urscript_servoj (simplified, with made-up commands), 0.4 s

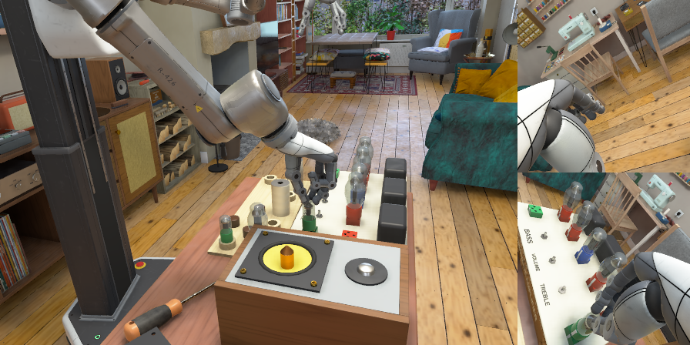R joints 64 77 -111 92 28 -1 64, 626 -446 142, 1 0 -100, 90 44 0, 2, tips 17 42 134, 25 60 135, 7 60 135, -11 43 72. L joints 58 46 -45 115 44 -95 65, 676 167 397, 0 0 -100, -100 0 0, 104, tips 9 10 133, 25 -112 135, 7 -113 135, -11 -113 131. Torso joints 860. Camera 607 -1113 488, -11 91 -40, 99 9 -5
right: servoj([1.1185, 1.3383, -1.9445, 1.6072, 0.4830, -0.0231, 1.1257])
right: rq_move(250)
right: set_thumb([0.017, 0.042, 0.134])
right: set_index([0.025, 0.060, 0.135])
right: set_middle([0.007, 0.060, 0.135])
right: set_ring([-0.011, 0.043, 0.072])
left: servoj([1.0036, 0.8107, -0.7874, 2.0148, 0.7604, -1.6507, 1.1315])
left: rq_move(0)
left: set_thumb([0.009, 0.010, 0.133])
left: set_index([0.025, -0.112, 0.135])
left: set_middle([0.007, -0.113, 0.135])
left: set_ring([-0.011, -0.113, 0.131])
set_torso([0.860])

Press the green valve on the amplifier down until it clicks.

right: servoj([1.0547, 1.3053, -1.8980, 1.5615, 0.4766, -0.0165, 1.1142])
right: rq_move(241)
right: set_thumb([0.016, 0.039, 0.135])
right: set_index([0.025, 0.061, 0.136])
right: set_middle([0.007, 0.062, 0.136])
right: set_ring([-0.010, 0.043, 0.072])
left: servoj([1.0080, 0.8052, -0.7905, 2.0009, 0.7611, -1.6470, 1.1264])
set_torso([0.859])
